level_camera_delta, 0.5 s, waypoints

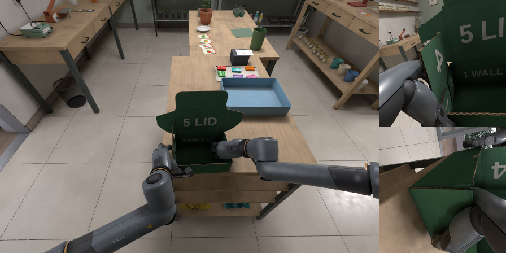R 141 633 423, -2 75 66, -99 6 -10, 23, tips 17 27 124, 25 66 125, 6 67 125, -14 67 121. L -62 595 351, 29 88 39, 46 23 -86, 96, tips 17 13 122, 28 -96 125, 6 -107 125, -18 -107 121. Base. Head 0 49. Camera 1438, 0 75 66, 100 0 0

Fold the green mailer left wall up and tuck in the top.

R502508502503500500498t501502500i500502500m500500500r500499500 L502462502521500532500t500500501i500494499m500500500r500500501 B500500500
